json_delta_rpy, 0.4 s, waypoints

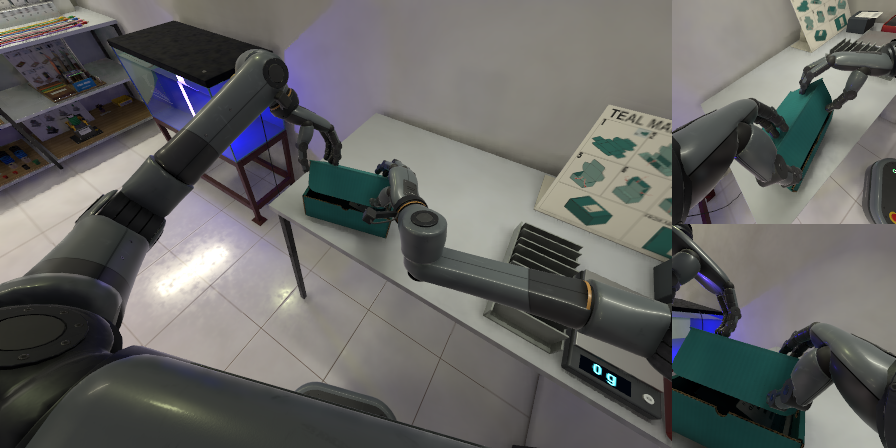R 589 23 936, 51 45 -73, 85 -11 52, 58, tips 16 10 123, 27 84 125, 6 85 124, -16 86 121. L 597 169 975, -34 -15 -93, -72 68 15, 60, tips 17 -9 123, 27 -85 125, 6 -85 124, -16 -85 121. Base. Camera 122 18 1379, 59 14 -79, 23 -97 0

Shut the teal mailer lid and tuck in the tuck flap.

{"right": {"position": {"x": 4.2, "y": -1.6, "z": -4.9}, "rotation": {"roll": -0.7, "pitch": -6.1, "yaw": 0.0}, "grip": 0.38, "thumb": {"thumb_x": 0.3, "thumb_y": 8.3, "thumb_z": 0.1}, "index": {"index_x": -0.1, "index_y": -4.1, "index_z": 0.0}, "middle": {"middle_x": 0.0, "middle_y": -2.9, "middle_z": 0.0}, "ring": {"ring_x": -0.1, "ring_y": -1.4, "ring_z": 0.0}}, "left": {"position": {"x": 0.7, "y": -0.3, "z": -0.2}, "rotation": {"roll": 0.0, "pitch": -0.1, "yaw": 0.0}, "thumb": {"thumb_x": 0.1, "thumb_y": 0.2, "thumb_z": 0.0}, "index": {"index_x": -0.2, "index_y": 1.0, "index_z": 0.0}, "middle": {"middle_x": 0.0, "middle_y": 0.2, "middle_z": 0.0}, "ring": {"ring_x": 0.1, "ring_y": 0.6, "ring_z": 0.0}}}
